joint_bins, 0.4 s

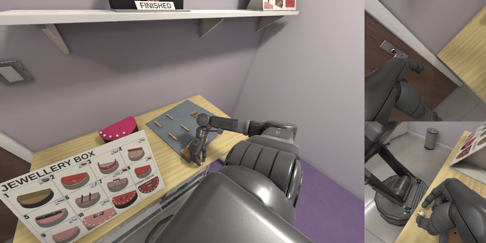R joints -20 66 1 103 105 -87 -71, 188 -368 25, -42 3 -91, 8 100 0, 9, tips 15 30 124, 15 64 125, 6 43 74, -10 40 66, -21 39 59. L joints 86 40 -57 45 82 -74 -27, 657 376 281, -1 0 -100, -89 45 1, 96, tips 15 13 123, 23 -104 125, 6 -106 126, -10 -40 66, -21 -39 59. Torso joints 313. Base. Head -47 43. Camera 60 -61 628, 48 -54 -70, -73 -68 2

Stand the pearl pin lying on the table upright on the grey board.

131 125 123 125 125 128 126 23 128 128 128 128 128 128 128 128 128 128 128 128 128 128 128 128 128 128 128 128 128 128 255 128 128 128 128 128 128 128 128 128 128 128 128 128 128 128 128 128 128 128 128 128
